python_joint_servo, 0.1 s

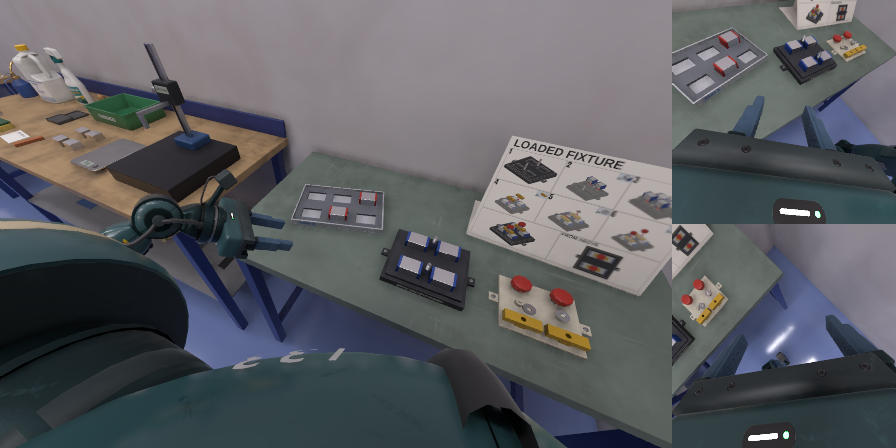R joints 117 -2 71 142 84 90 -112, 178 -486 340, 38 -25 -89, -55 -83 0, 110. L joints -37 49 32 136 -96 53 -30, 359 278 201, 61 -56 -56, -67 -74 0, 54. Torso joints 485. Base. Head 25 46. Camera 103 35 575, 63 30 -72, 42 -91 0
right.servo_j([2.042, -0.028, 1.238, 2.486, 1.468, 1.564, -1.947])
right.gripper.move(0.110)
left.servo_j([-0.643, 0.858, 0.553, 2.372, -1.675, 0.927, -0.517])
left.gripper.move(0.054)
torso.move(0.485)
base.move(0.000, 0.000, 0.000)
head.move(0.438, 0.797)

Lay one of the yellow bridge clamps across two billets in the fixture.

right.servo_j([2.041, -0.030, 1.238, 2.486, 1.469, 1.564, -1.945])
left.servo_j([-0.640, 0.860, 0.550, 2.369, -1.675, 0.926, -0.516])
base.move(0.001, -0.034, 0.088)
head.move(0.436, 0.796)
